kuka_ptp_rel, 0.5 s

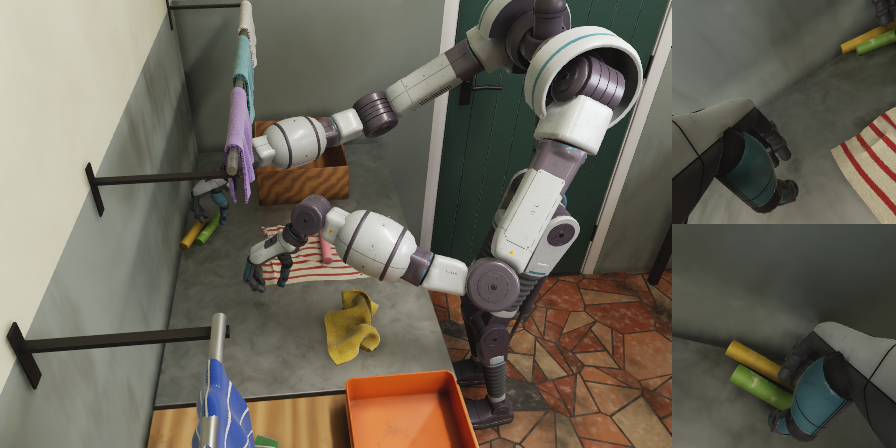R joints 59 9 -44 52 9 -67 55, 914 -114 855, 0 0 -100, 92 -38 0, 44, tips 21 26 153, 30 90 154, 6 91 154. L joints 34 28 -27 95 20 -74 28, 735 218 877, -1 0 -100, -100 -1 1, 29, tips 21 -33 153, 30 -83 154, 6 -83 154. Torso joints 566. Base. Camera 666 1351 1913, -7 -79 -60, -100 10 -1

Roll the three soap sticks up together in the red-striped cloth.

R: PTP_REL {A1 0.11, A2 -0.28, A3 -1.40, A4 -2.20, A5 0.46, A6 2.00, A7 0.87}
R: GRIP(43.9)
L: PTP_REL {A1 -0.07, A2 -0.01, A3 -0.03, A4 -0.10, A5 0.01, A6 0.07, A7 -0.01}
L: GRIP(29.9)
